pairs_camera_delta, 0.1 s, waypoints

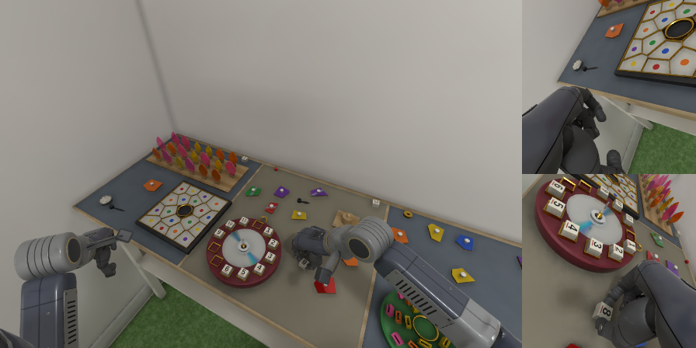R 115 233 656, 1 75 66, -71 -46 53, 6, tips 15 31 124, 15 61 125, 7 43 71, -10 40 62, -21 39 56. L -374 217 629, 2 75 66, 38 61 -70, 25, tips 16 -19 106, 16 -75 107, 6 -44 74, -10 -40 66, -21 -39 60. Base. Camera 1412, -2 -75 -66

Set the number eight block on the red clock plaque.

R: position x=-1 y=+0 z=+0 rotation rx=+0.0 ry=-0.4 rz=-0.4 grip=-6 thumb thumb_x=+1 thumb_y=+14 thumb_z=-4 index index_x=+2 index_y=-14 index_z=-5 middle middle_x=+0 middle_y=+0 middle_z=-4 ring ring_x=+0 ring_y=+0 ring_z=-4 little little_x=+0 little_y=+1 little_z=-2 | L: position x=+0 y=+0 z=+0 rotation rx=+0.2 ry=-0.1 rz=+0.1 grip=+1 thumb thumb_x=+0 thumb_y=+1 thumb_z=+0 index index_x=-1 index_y=+0 index_z=+0 middle middle_x=+0 middle_y=+0 middle_z=+1 ring ring_x=+0 ring_y=+0 ring_z=+1 little little_x=+0 little_y=+0 little_z=+0 | base forward=+0 left=+0 turn_left=+0.0
